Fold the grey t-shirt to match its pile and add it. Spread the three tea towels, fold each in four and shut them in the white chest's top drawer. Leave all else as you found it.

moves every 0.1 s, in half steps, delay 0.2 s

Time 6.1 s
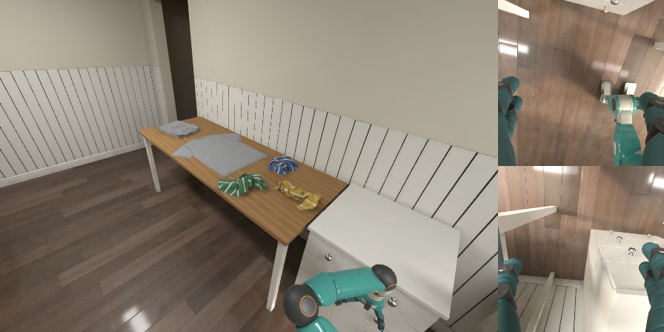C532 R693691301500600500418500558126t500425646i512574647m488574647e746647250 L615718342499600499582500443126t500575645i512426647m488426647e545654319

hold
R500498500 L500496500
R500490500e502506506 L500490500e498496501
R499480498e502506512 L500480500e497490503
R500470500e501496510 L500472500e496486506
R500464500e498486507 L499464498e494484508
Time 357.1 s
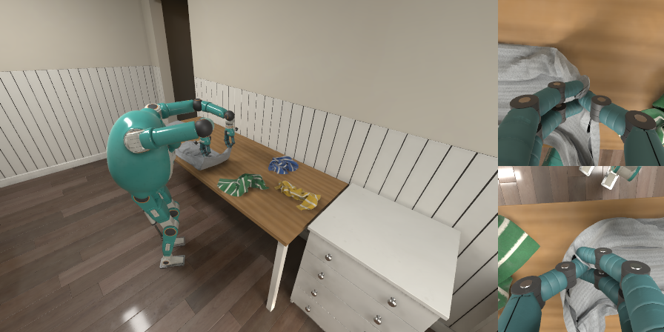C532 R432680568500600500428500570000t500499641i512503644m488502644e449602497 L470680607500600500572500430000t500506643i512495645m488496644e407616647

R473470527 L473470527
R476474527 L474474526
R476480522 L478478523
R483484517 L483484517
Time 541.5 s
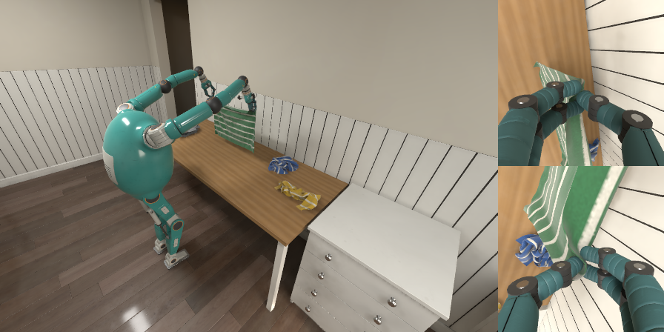C532 R513615625535586536520456588000t500494644i512507646m488507646e454588544 L425615711535587536574451546000t500504643i512492646m488497643e350587644

hold
hold
hold
hold
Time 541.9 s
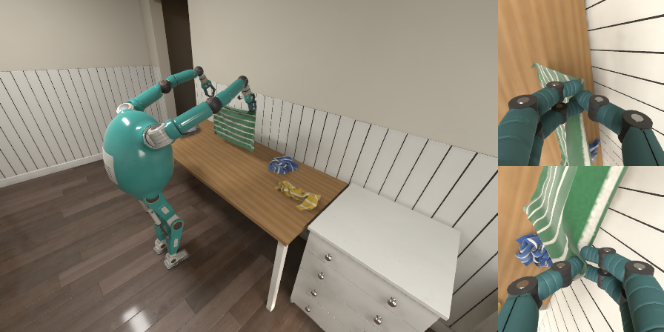C532 R513615625535586536520456588000t500494644i512507646m488507646e454588544 L425615711535587536574451546000t500504643i512492646m488497643e350587644

R497518497 L496518496
R493536493 L493536490
R485546484500498503500 L484544483499500501500
R475546474 L474544472497498500500
R462540459499500501500e529494423 L460538458497498500500
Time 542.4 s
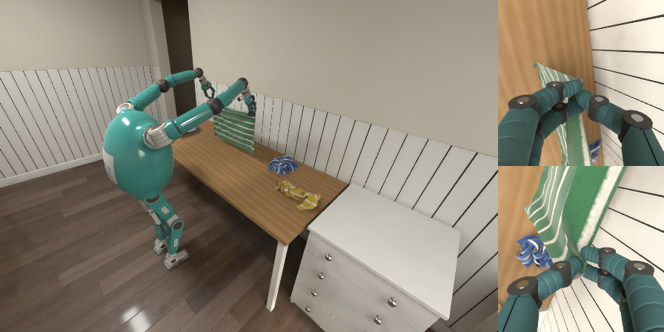C532 R512620624535587536520456588000t500494644i512507646m488507646e459590537 L424620709535587536574451546000t500504643i512492646m488497643e341585648

R449536446497500503500e524488417 L451534445496498501500e418468515
R442534442497500503500e519492421 L444536440494496503500
R442538442496500504500e515498428 L445540439494496503500
R446544446496500504500e512500437 L449542443494498503500
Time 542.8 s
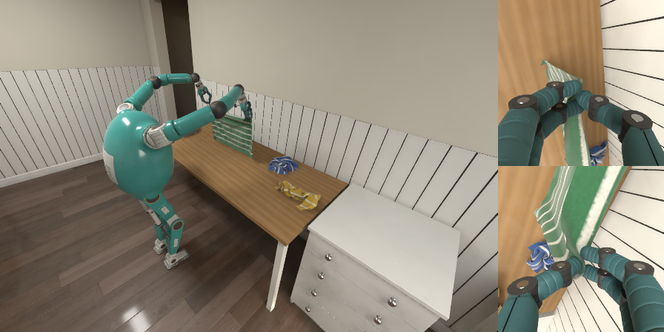C532 R504628616534587535520457588000t500494644i512507646m488507646e463589524 L416628702534587535573452548000t500504643i512492646m488497643e327581652

R449546449497498506500 L451546448493498504500
R450546453497498506500 L452546449
R452546452496500504500 L453546451494498503500
R455552455494500505500 L456552453494498503500
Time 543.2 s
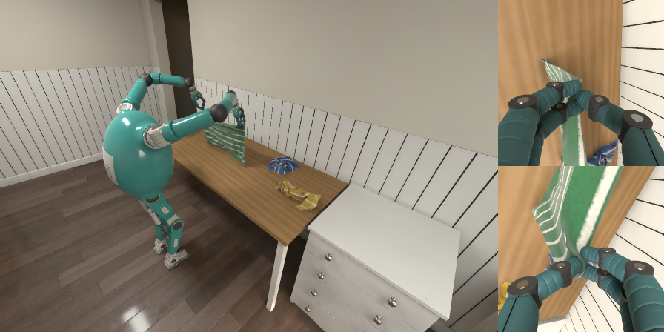C532 R491638603531589533521459589000t500494644i512507646m488507646e467589507 L403638688531589532573456553000t500504643i512492646m488497643e310578653

R457556458494500505500 L457558458494496503500
R460560461496500504500 L460560461496496504500
R463562461496500504500e502510473 L464562462496498504500e483506502
R464564462e501510477 L464564462494498503500e486508502
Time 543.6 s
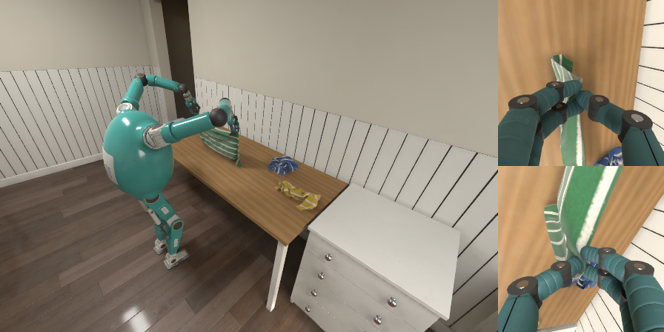C532 R481650593529591530522463590000t500494644i512507646m488507646e468592499 L393650678529591530572459556000t500504643i512492646m488497643e303580654

R464566465497500503500e502514482 L466566464494496503500
R464568465496500504500 L464570465494496503500
R466572464494500505500 L467570465496498504500
R466570464496500504500 L466570464496496504500
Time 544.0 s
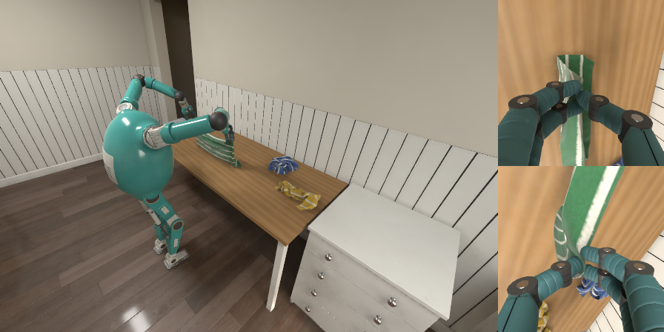C532 R473664585527592528523466591000t500494644i512507646m488507646e468595495 L386664669527592527571462559000t500504643i512492646m488497643e300582655

R464566465497500503500 L466566464494496503500
R464566465497500503500 L463566464496496501500
R464566465497500503500 L463566464496496501500e501522510
R466566464497500503500e504522496 L464568462496496501500e508522512
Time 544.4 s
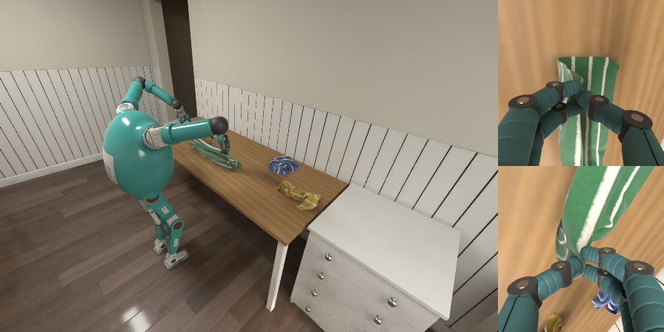C532 R467677578525594525524469592000t500494644i512507646m488507646e469599493 L379677662524594525571465562000t500504643i512492646m488497643e300586657

R464566462497500503500e506522497 L466568464496498504500
R463562464497500503500e506526497 L464564462497498503500
R462562462496500504500e507530499 L462562462496496501500
R460562458496500504500e506532500 L460560461494496503500
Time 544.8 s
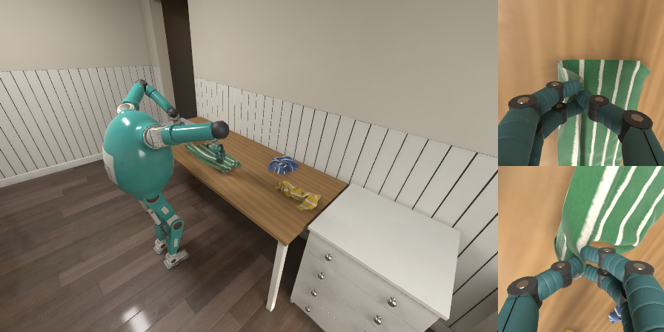C532 R458693569522595523525471593000t500494644i512507646m488507646e471606492 L370693653522595523570469565000t500504643i512492646m488497643e301593660

R460558458496500504500 L459560459496496504500
R464550462496498504500 L463550461496496504500
R466544466 L467544465
R474534472497500503500 L474534472497498503500
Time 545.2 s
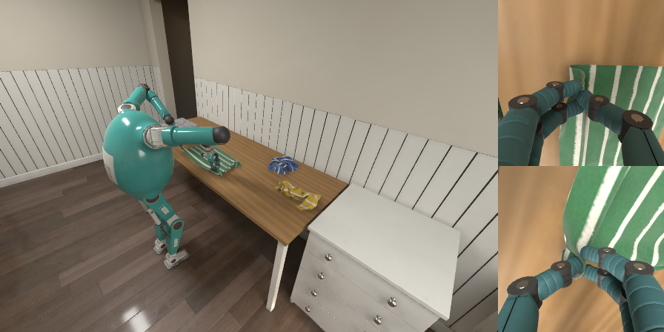C532 R450705561520596521525474593000t500494644i512507646m488507646e472611492 L362705646520596520568471567000t500504643i512492646m488497643e302600662

R481524480 L479524481497498503500
R490512490 L490512490
hold
L500500500
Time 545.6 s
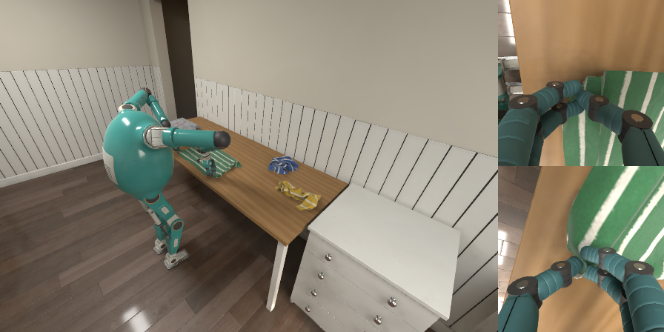C532 R444713554518597519525477594000t500494644i512507646m488507646e472617492 L356712639518597518567474569000t500504643i512492646m488497643e302606664

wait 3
R500498500 L499498499
R499496499
L499498499
hold
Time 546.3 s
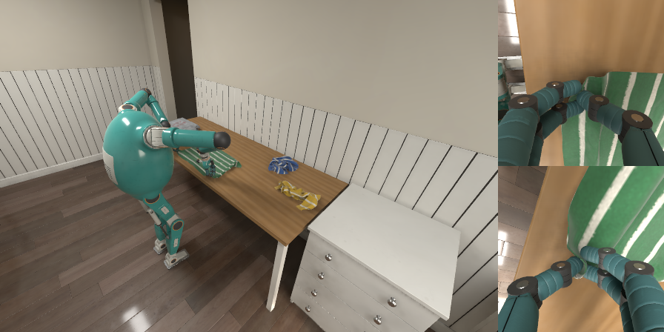C532 R444713554518597519525477594000t500494644i512507646m488507646e472617491 L356713639517597518567475569000t500504643i512492646m488497643e302607664

hold
hold
R501494501499502501500 L503494503
R504486504499504501500 L505486506499498501500
R507480507500504503500 L505480509e499476496
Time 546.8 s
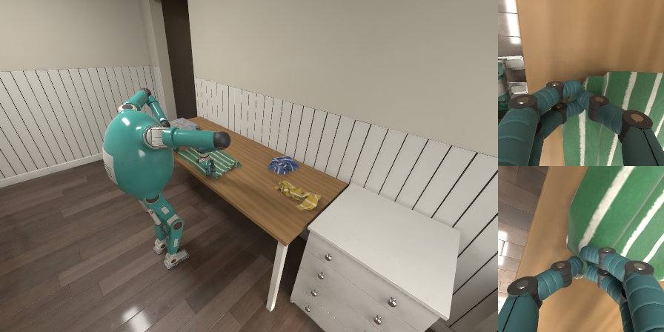C532 R444712554518597518526477594000t500494644i512507646m488507646e472617491 L356712639518597518567475569000t500504643i512492646m488497643e301606664

R507476507500506503500 L507478510497498500500e497474494
R508474506498508504500 L507474510497498500500
R507472504498508504500 L507472510497498503500
R505468506498506504500 L507470507497498503500
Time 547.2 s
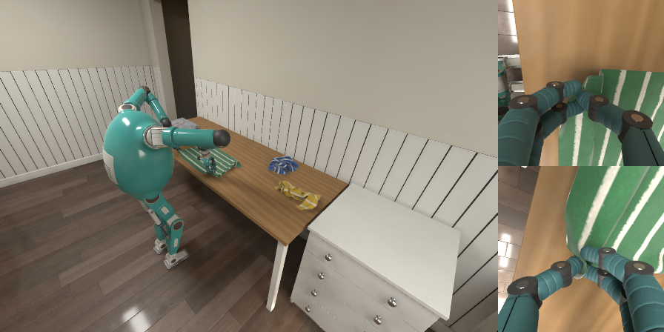C532 R445707555516597517531479593000t500494644i512507646m488507646e472613490 L357707641517597517566476571000t500504643i512492646m488497643e300601663

R504470504498506504500 L504470504496498501500
R503468503497508503500 L503468503496496501500
R501466501497508503500 L501466501497496503500
R500464500498508504500e493474493 L500464500497496503500e489474488
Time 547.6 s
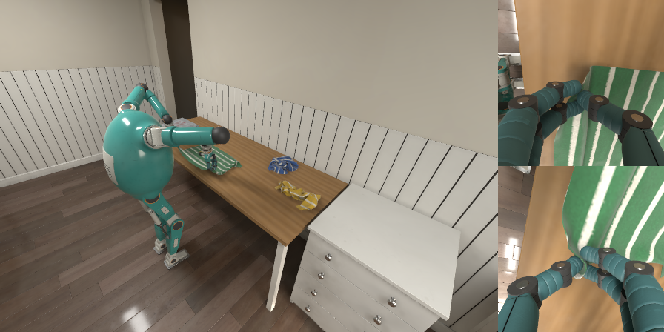C532 R446700556514598515536481591000t500494644i512507646m488507646e471609489 L358700642515598514565479573000t500504643i512492646m488497643e298596661

R500464500498508504500e492472491 L500464500497496503500e488474490
R500470500498506504500 L500470500496494501500e489480491
R500482500498506504500 L500480500496494501500
R499496499 L499494499
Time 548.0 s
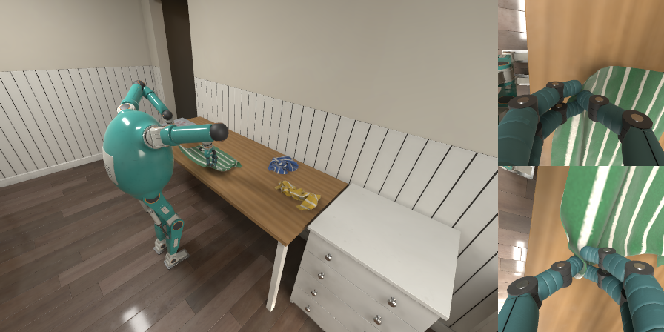C532 R446693556512598513541483589000t500494644i512507645m488507646e469604487 L358693642513598513563482576000t500504643i512492646m488497643e295591659

R497504497499502501500 L497506497499498501500
R493518493 L493520493
R490526490 L490526490499498501500
R488532487499500501500 L489532488499496501500
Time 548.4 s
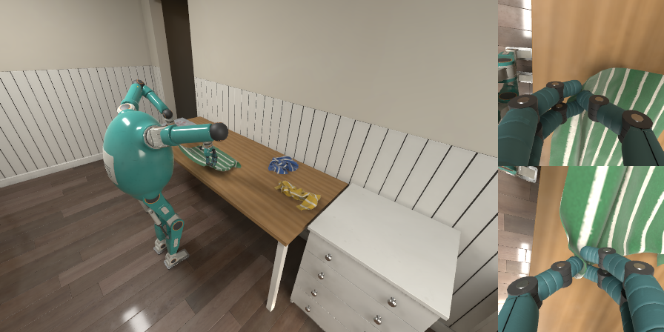C532 R446694555511599512544485589000t500494644i512507645m488507646e470605487 L357694641512599511561484577000t500504643i512492646m488497643e295592659

R488534487 L488534487
R488536487499498501500 L488536487499498501500
R489534488499500501500 L486534488
R490532490499500501500 L488532490497498503500e514516506
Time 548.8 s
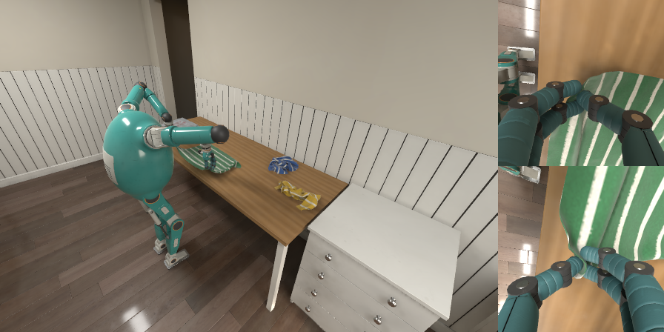C532 R443700553510599511544486589000t500494644i512507645m488507646e471608488 L355700639511599511560485578000t500504643i512492646m488497643e297595661

R490528490497500503500 L490530490e515514505
R490528490 L493528493499500501500
R492528491499500501500 L493528493499500501500
R493526493497500503500 L493526493497500503500
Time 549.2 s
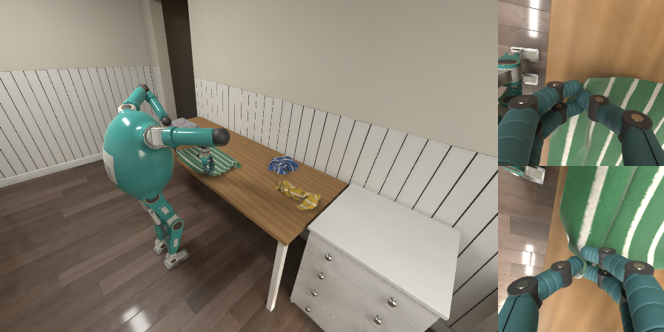C532 R441707551509599509544488589000t500494644i512507645m488507646e471612490 L353707636509599509560487579000t500504643i512492646m488497643e300599662

R495522494 L493522493
R496518496 L495516494
R496512496 L496512496499500501500
L499506499
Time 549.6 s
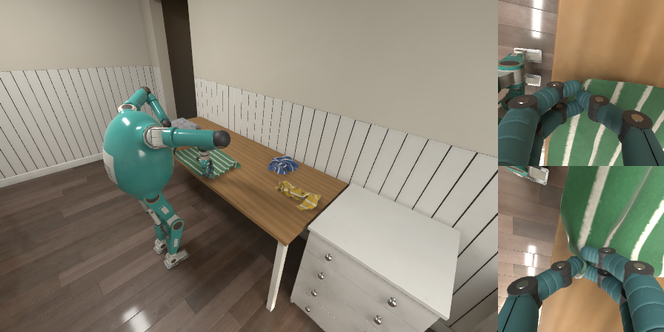C532 R439713549507599508544490589000t500494644i512507645m488507646e472616491 L351713635508599508560489579000t500504643i512492646m488497643e302604663

R499502499499500501500
hold
hold
L499500499
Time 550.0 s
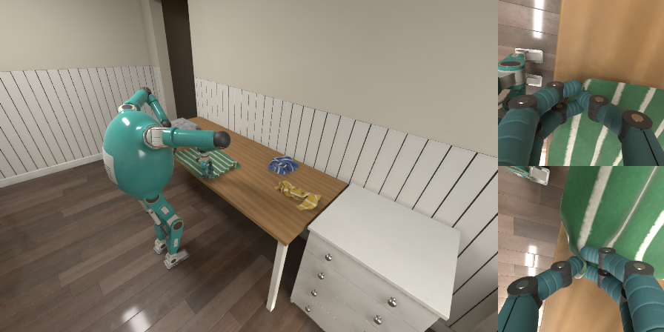C532 R439713549507599508544490589000t500494644i512507645m488507646e472616491 L351713634507599507560490580000t500504643i512492646m488497643e302605664

R500500497t500505498i500496498m500495498 L497500500t500496498i500506497m500500501
R499500496t500498500i500501500m500501499 L494500500t500504501i500500499m500494502
R499500496t500492502i500505501m500506501 L494500500t500509502i500495501m500491503
R500500494t500489502i500509501m500509501 L494500500t500514502i500491501m500488502
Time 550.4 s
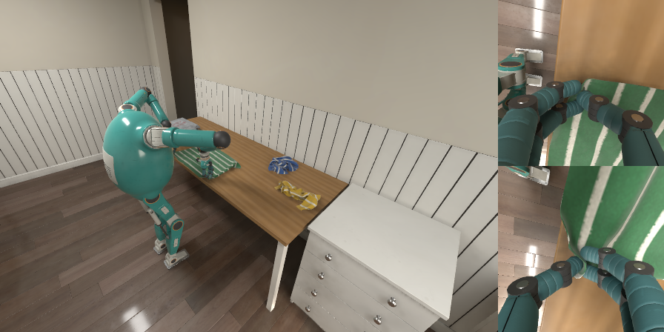C532 R439713548507599508544490589000t500493644i512508646m488508646e472616491 L350713634507599507560490580000t500505643i512492646m488496644e302605664

R499500493t500492502i500506501m500507501 L494500500t500509502i500494501m500494502
R499500493t500492500i500508500m500508500 L494500500t500509501i500492501m500492501
R500500494t500496500i500504500m500503500 L494500500t500504500i500496500m500495500
R500500494t500493500i500507500m500507500 L493500498t500507500i500493500m500492500
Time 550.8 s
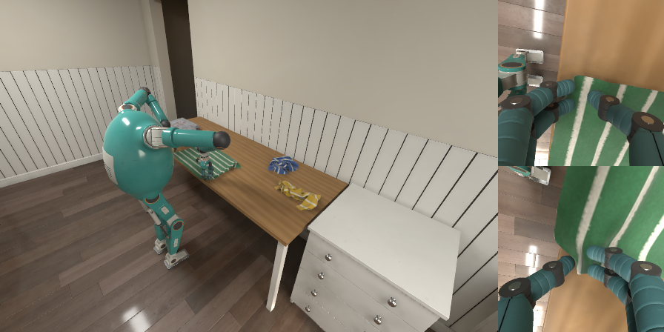C532 R439713547507599508544490589016t500483646i512516647m488516647e472616490 L349713634507599507560490580015t500517646i512485647m488486647e300605663

R499500493t500496500i500504500m500504500 L493500498t500502500i500497500m500496500
R499500493t500493500i500507500m500508500 L493500501t500507500i500492500m500492500
R499500493t500497500i500504500m500504500 L493500501t500503500i500496500m500496500
Rt500494500i500507500m500506500 L494500500t500507500i500493500m500493500
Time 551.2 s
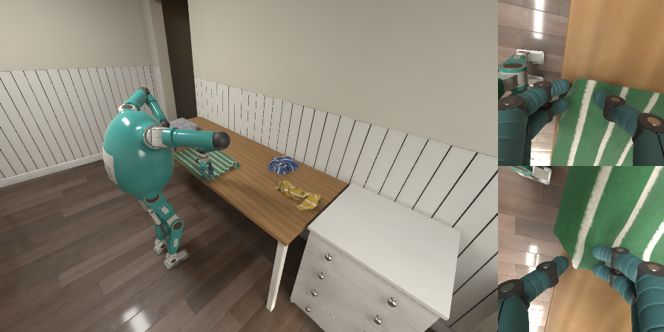C532 R439713545507599507544490589029t500476646i512522646m488522647e472616488 L348713634507599507560490580027t500523646i512478647m488478647e299605663

R499500496t500497500i500504500 L496500498t500503500i500497500m500497500
Rt500495500i500505500m500505500 L496500498t500505500i500495500m500495500
R500500497 L497500500
hold
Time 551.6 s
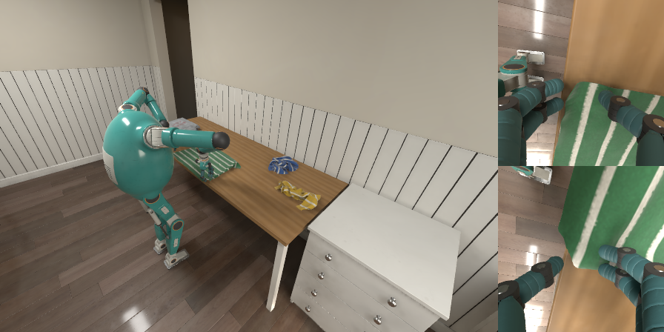C532 R438713545507599508544490589040t500471646i512528647m488528647e471616487 L347713634507599507560490580039t500529646i512473647m488473647e298605663

hold
hold
R500500489e497492494 L489500500
R496498479e496486490 L479498498
R493496481e498464510 L476498498
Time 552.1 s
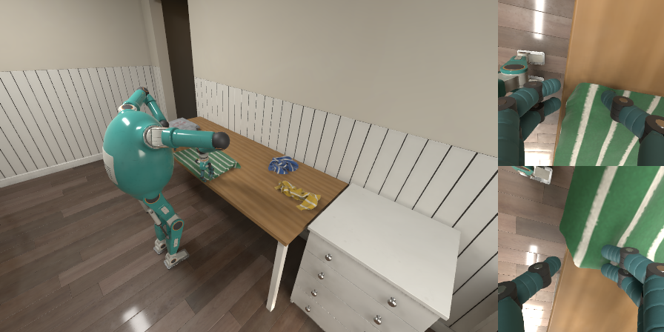C532 R438714544507599507544490589044t500469646i512530647m488530647e471615487 L346713634507599507560490580044t500531646i512470647m488470647e297605663

R492498486e500438544 L480498499
R492498491501498501500e496418575 L484496501
R495496486498498504500e486408590 L486496500
R501494483496500501500e484430567 L490492493499502499500e517468495
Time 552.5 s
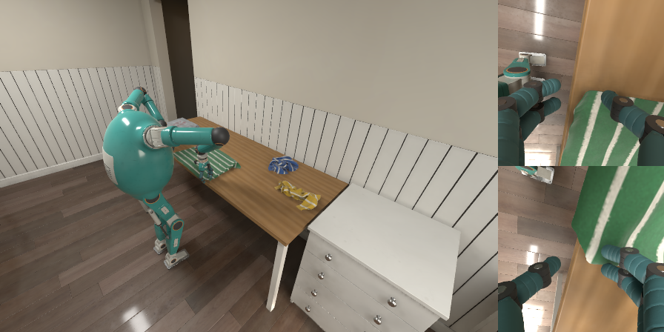C532 R437713540507599508544490589044t500469646i512530647m488530647e471604495 L342713634508599507560490580044t500531646i512470647m488470647e292604662

R505496490e491468528 L489482494499502501500e554424490
R503502494e498494510 L489482500e551430487
Le523466492
hold
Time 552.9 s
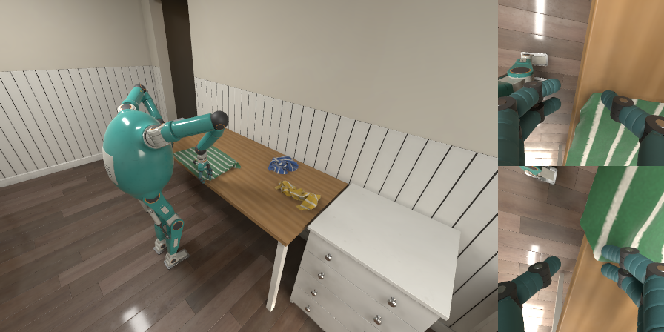C532 R437712538506600507543491590044t500469646i512530647m488530647e469595504 L339710633507600506561490579044t500531646i512470647m488470647e298594660

hold
hold
hold
L501498501
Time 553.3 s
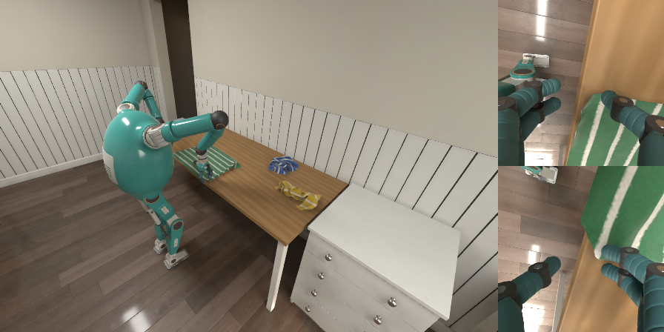C532 R437712538506600506543492590044t500469646i512530647m488530647e468595504 L338710633507600506560491579044t500531646i512470647m488470647e299593660

L503498503501498499500
hold
hold
R507482504500494500500e496486481 L505484506500498500500
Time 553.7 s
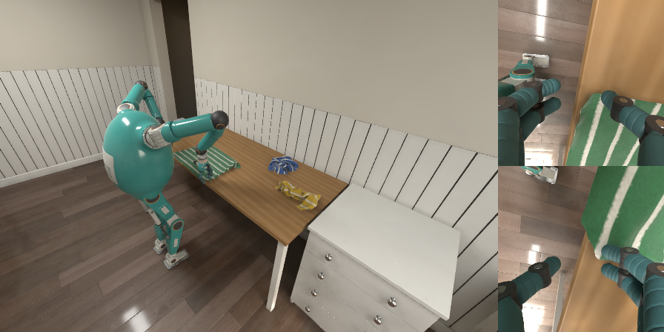C532 R437712538506600506543492590044t500469646i512530647m488530647e469595504 L339710634507600507560490579044t500531646i512470647m488470647e299593660

R515462510499486501500e490470466 L512464510500494500500
R524444516497478503500e482456454 L517448515499490501500e468468483
R529434519497474503500e477456450 L522440520497488503500e454478483
R532426525497470503500e478468441 L528434526496488501500e452484484
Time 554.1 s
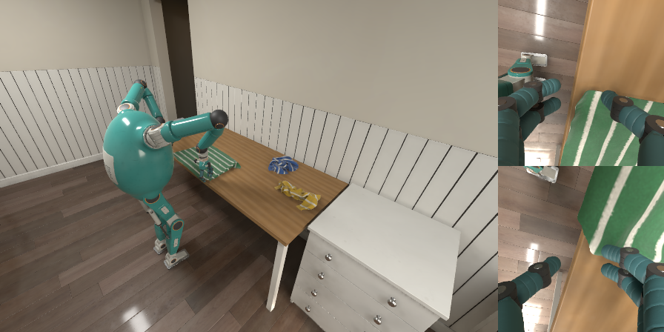C532 R440707539505600506537493593044t500469646i512530647m488530647e466589497 L340705635507600507557490581044t500531646i512470647m488470647e295588658

R535426525496468501500e483490439 L530434526494488503500e462492489
R539428527496466501500e489502447 L535434528496486504500e472500494
R540432528496466501500e493506463 L537436528497486503500e483504497
R539442529496466501500e499508482 L537446531496486501500e499502499
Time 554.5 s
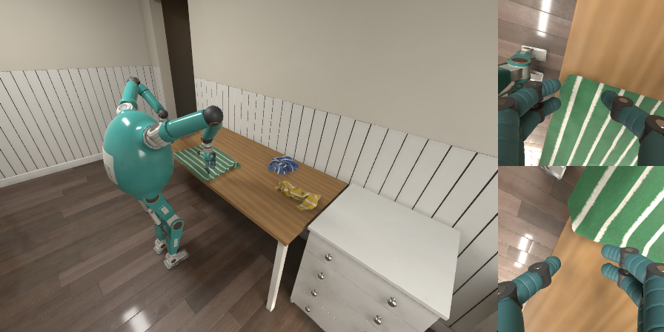C532 R447691545503600505516495599044t500469646i512530647m488530647e463585485 L346690641504600505550494587044t500531646i512470647m488470647e287586655

R536452529496466501500e503510497 L539454532494486503500e514492500
R537464531496466501500 L540462534496486504500
R539472535496466501500 L543468534497486503500
R537482536497466500500 L544478535499486501500
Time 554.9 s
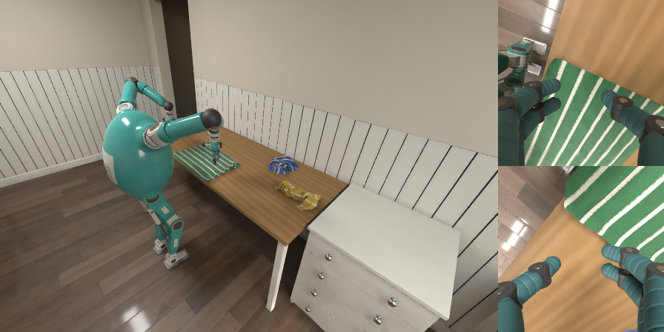C532 R455679551501600502491498600044t500469646i512530647m488530647e463587483 L355679648502600502540498592044t500531646i512470647m488470647e289585655

R537492536499468499500 L546488537499486499500
R537498536500468497500 L548492537502484496500
R537500536502466496500 L550492538503484494500
R538500538503466497500 L553492538506484495500
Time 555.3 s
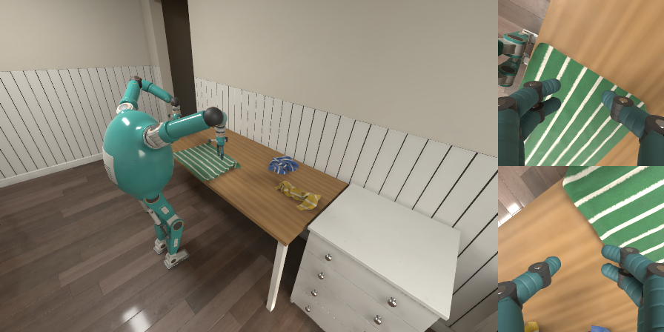C532 R462676558500600500469500595044t500469646i512530647m488530647e464586489 L363675654501600501531499595044t500531646i512470647m488470647e295584656

R538500538503468497500 L555494538506482495500
R540502539502468496500e505502534 L561496541504484493500e551498502
R541500541503468494500e503502535 L562496543503484494500
R540500542503468494500 L564496544504484493500
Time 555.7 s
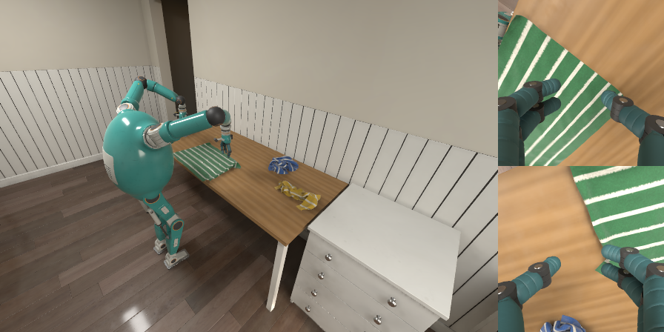C532 R471675566502600502447499585044t500469646i512530647m488530647e465587496 L375673663504600504519495598044t500531646i512470647m488470647e304585657

R540498542503468494500 L565494543504484493500
R536502535502470496500 L558500539503486494500
R533500532503474497500 L553498536504488496500
R526500525501480499500 L543498528504490496500
